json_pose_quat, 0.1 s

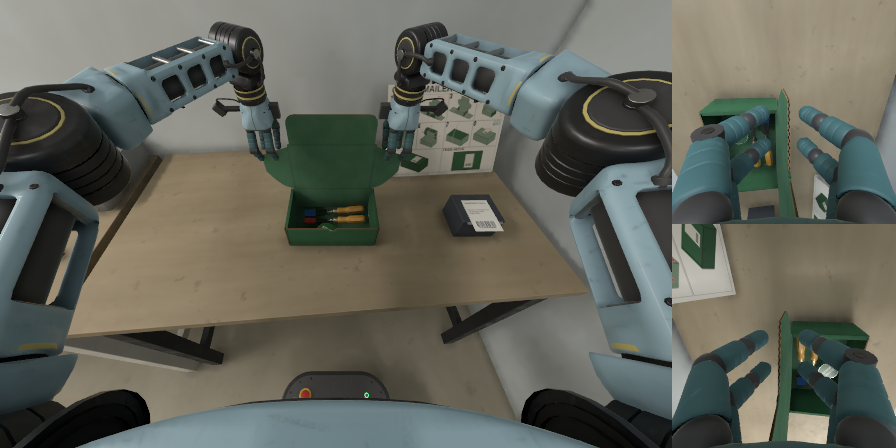R 639 -149 222, 11 0 -99, -99 -1 -11, 28, tips 19 -22 131, 19 22 131, -19 22 131, -19 -22 131. L 638 172 223, 11 0 -99, 99 0 11, 27, tips 19 22 131, 19 -22 131, -19 -21 131, -19 22 131. Base. Head 0 52. Camera 130 0 564, 61 0 -79, 0 -100 0
{"right": {"position": [0.639, -0.149, 0.222], "rotation": [0.039, -0.708, 0.704, -0.039], "gripper": 0.028, "thumb": [0.019, -0.022, 0.131], "index": [0.019, 0.022, 0.131], "middle": [-0.019, 0.022, 0.131], "ring": [-0.019, -0.022, 0.131]}, "left": {"position": [0.638, 0.172, 0.223], "rotation": [0.041, 0.705, 0.707, 0.037], "gripper": 0.027, "thumb": [0.019, 0.022, 0.131], "index": [0.019, -0.022, 0.131], "middle": [-0.019, -0.021, 0.131], "ring": [-0.019, 0.022, 0.131]}, "base": [0.000, 0.000, 0.000], "head": [-0.002, 0.907]}

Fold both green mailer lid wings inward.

{"right": {"position": [0.642, -0.150, 0.197], "rotation": [0.044, -0.708, 0.703, -0.044], "thumb": [0.019, -0.022, 0.132]}, "left": {"position": [0.642, 0.171, 0.196], "rotation": [0.045, 0.705, 0.707, 0.042], "middle": [-0.019, -0.022, 0.131], "ring": [-0.019, 0.022, 0.132]}}
